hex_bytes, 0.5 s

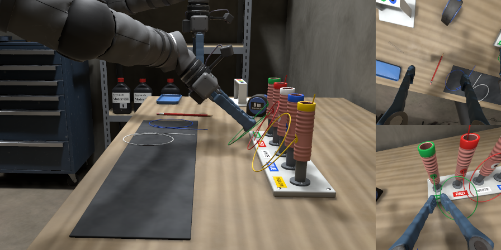R 144 227 859, 74 67 -4, -5 0 -100, 13. L 30 135 1101, 0 100 0, 7 0 -100, 124. Camera 270, 0 26 97, 100 0 0

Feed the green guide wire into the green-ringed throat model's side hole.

7FF7F27F3800800800FFF800800800800800800000
